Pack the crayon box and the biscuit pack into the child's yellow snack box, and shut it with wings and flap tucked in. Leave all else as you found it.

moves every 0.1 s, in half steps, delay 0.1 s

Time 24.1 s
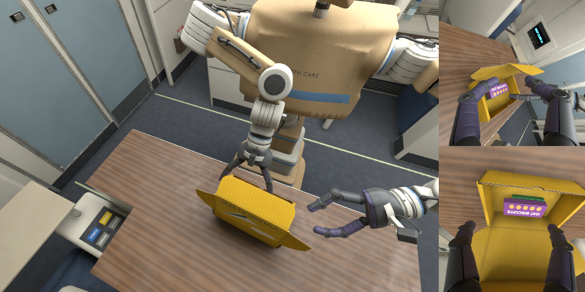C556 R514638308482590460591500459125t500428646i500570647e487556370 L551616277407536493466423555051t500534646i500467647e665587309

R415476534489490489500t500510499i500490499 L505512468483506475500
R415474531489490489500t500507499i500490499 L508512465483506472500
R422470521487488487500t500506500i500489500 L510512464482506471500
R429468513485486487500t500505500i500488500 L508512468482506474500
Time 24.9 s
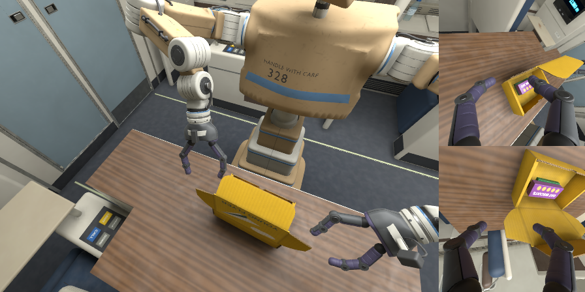C556 R484626314505581442594477477080t500448646i500544647e450558398 L554621264423563488450452572058t500537646i500463647e653576305

R460488478482484484500t500508500i500496500 L488514504494502489500
R481498466483484485500t500508500 L497506502
R503508462487488490500t500498500i500499500 L501502502
R514514466492494493500t500506500i500486498
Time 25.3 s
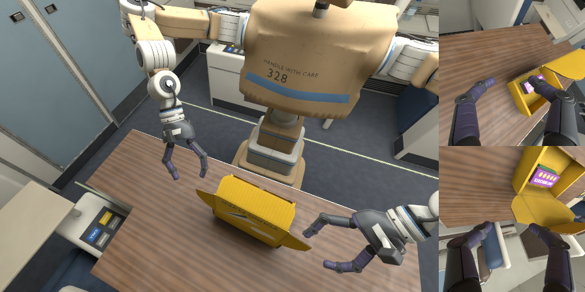C556 R476622310522572434593464491064t500458646i500538647e442566407 L551624264429569486447461575058t500537646i500463647e648574304

R515510480t500504500i500499500
R508504494t500511499i500488498
Rt500502500i500506501
hold
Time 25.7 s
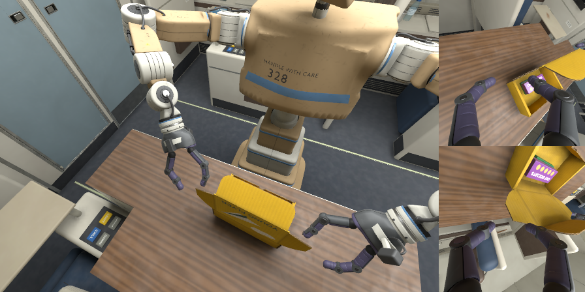C556 R478624305526569433592461495049t500465646i500530646e442568404 L551624264429569486447461575058t500537646i500463647e648574304

hold
hold
R520522487502498499500t500505500i500495500 L480520513502498499500t500495501i500505500
R542542472i500495500 L459542525
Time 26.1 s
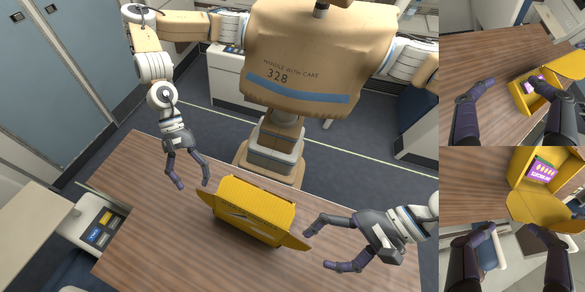C556 R478624304526569433592461495057t500463646i500537647e443569402 L551624264429569486447460575058t500537646i500463647e647574304

R551552468t500505500i500495500 L448552528t500495500i500505500
R547544476500504500500t500505500i500495500 L455546527500496500500t500494500i500505500
R533528490499522498500t500505500i500494500e518504471 L474528523500478500500t500494500i500505500
R517510502499542498500t500505500 L494512518500458500500t500495500i500506500
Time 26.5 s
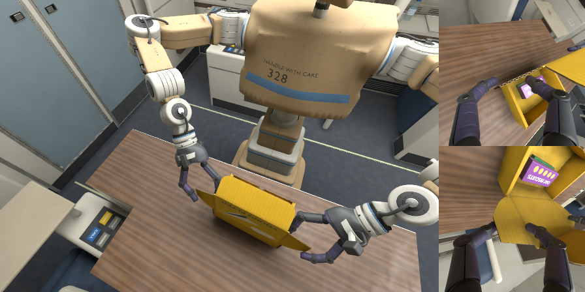C556 R488634298525570433592460493044t500469646i500531647e447573393 L541634269430570485444460573045t500530646i500469647e640579303

R510502513499552498500t500499500i500494500 L505500516501446502500t500494500i500506500
R510500515499552498500i500494500 L505500516501446502500t500494500i500500499
R511500514500554500500i500494500 L504500518501446502500
R514500512500558500500i500494500e573468435 L502500519500444500500t500494500i500498500
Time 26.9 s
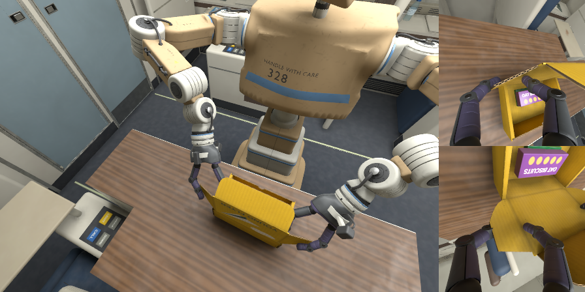C556 R489635300500569428582459461040t500469646i500526647e454569386 L541635272440570460422459547036t500524647i500472647e636578302

R516500508500558500500i500494500e593470427 L501500517500442500500t500494499i500499500
R518500506500558500500i500494500e608468430 L496500518500442500500t500494499e394466517
R518502506500552500500t500503499i500495498e615464443 L494502518500448500500t500494500e393458528
R518502506500544500500t500509498i500488495e608464459 L493502521500458500500e403456535
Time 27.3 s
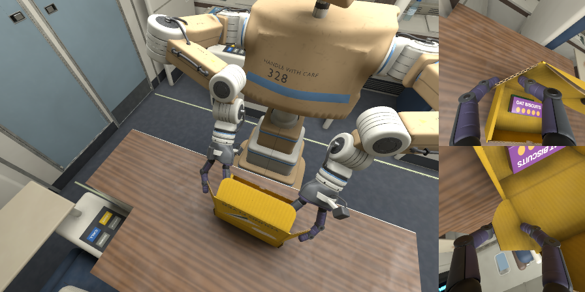C556 R492634301475569432563458434037t500468646i500522648e469565375 L541634275457569442411458516031t500518646i500470647e622574304

R521504507500526500500t500514496i500482492e578476477 L494504522500474500500t500496501e429466530
R521504507500510500500t500512497i500485494e545486490 L493506521t500495500e458478521
R519506505t500506499i500493498e529490495 L490508520t500494500i500501500e474486515
R520504502t500502501i500501502e523492497 L490506520t500494500e480488510
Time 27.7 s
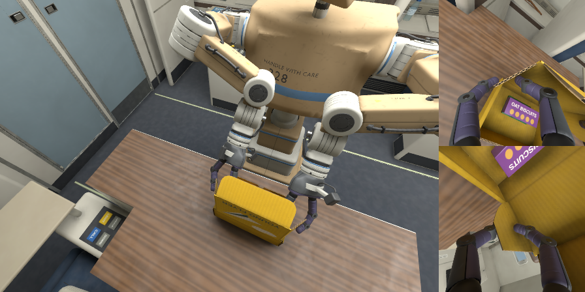C556 R495635302462569438549458423014t500478644i500509642e485559369 L540635278469569434410457499027t500512646i500469647e608567309

R520504502500494500500t500502500i500501502e509494498 L492506516500506500500t500494500e495492507
R515504503500486500500t500504499i500498500 L494504515500514500500t500497498i500506499e510488500
R510504503500486500500t500506498i500495498 L496504511502514499500t500494496i500514497
Rt500507498i500493497 Lt500491494i500521494
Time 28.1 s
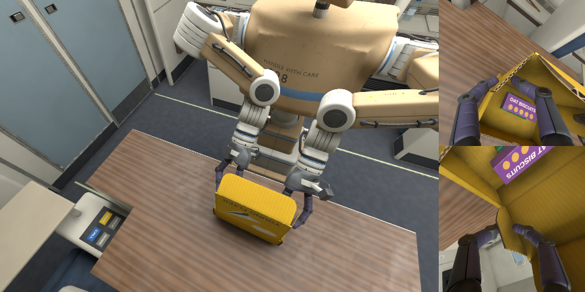C556 R499636303466569436553458426011t500479644i500507643e486558370 L538636281465569436409458504020t500505645i500469647e608564311

Rt500507498i500493497 L500502503500502500500i500520494
Lt500493497i500517495
Rt500508498i500493498 Lt500494498
Lt500493498
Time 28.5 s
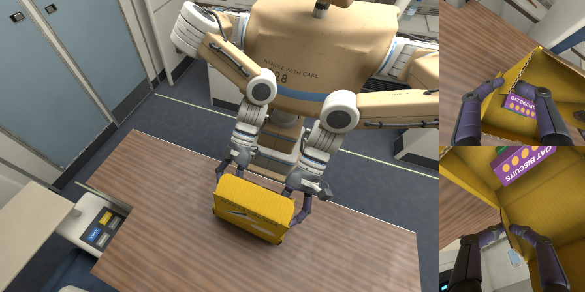C556 R499636303467569436554458427002t500483643i500502641e486558370 L538636282464569437409458506003t500499642i500480644e608564310

Rt500504499i500497500 Li500513496
R501502502500498500500t500505499i500495499 L500500503500502500500t500493497i500514496
R504502502500492500500t500507498i500493497 L501500504500508500500i500515495
R507504505500486500500i500492496 L501502507500514500500t500493497
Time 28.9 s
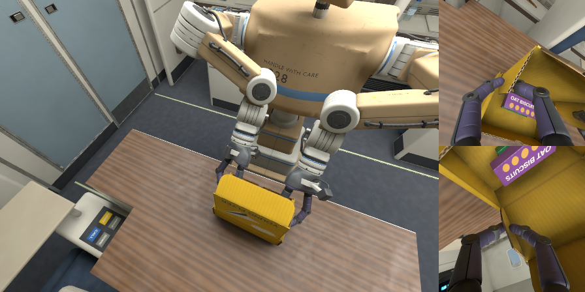C556 R500636303468569435555458428001t500484644i500502642e485558370 L538636282463569438409458507002t500498643i500480645e609564310

R505506506500482500500i500492496 L502504506500516500500t500492496
R502506506500480500500t500509497i500490495 L504504505500518500500i500516495
R499506506500480500500 L505504503500522500500
R497506505500482500500i500489495 L507504502500520500500
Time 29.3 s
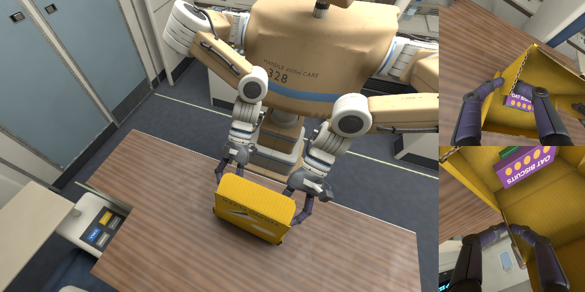C556 R500636303476569432565459436000t500485644i500502642e478558373 L538637283456569443411459519001t500497643i500480645e617565307

R498506504 Lt500492496
R500504503500496500500
hold
R500504500
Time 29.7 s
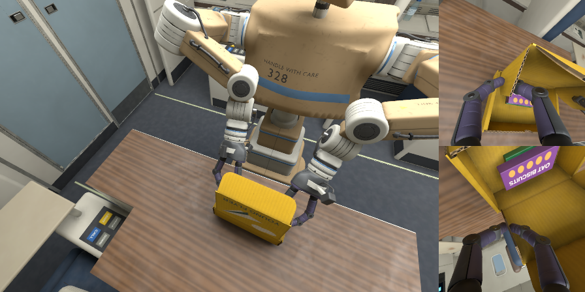C556 R500637304481569430569459440000t500485644i500502642e475558374 L539637283452569446412459525000t500497643i500480645e619566306

R501506502 L500504503498502501500
R501510504497494502500 L499508506496504501500
R500514510494488505500 L499514511493506501500
R501516514492486509500 L497516515488510501500
